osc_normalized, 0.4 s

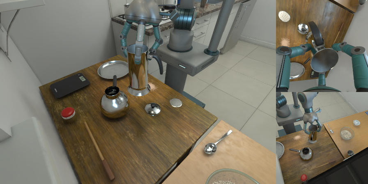R 528 180 1096, 28 9 -96, 94 -24 25, 74, tips 0 -46 178, 40 23 178, -42 24 178. Camera 811 539 1345, -44 -58 -68, -77 63 -4

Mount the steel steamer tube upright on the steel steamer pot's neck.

[0.340, -0.471, -0.021, 0.005, 0.006, -0.234, 0.36, 0.000, 0.000, 0.000, 0.000, 0.000, 0.000, 0.000, 0.000, 0.000]
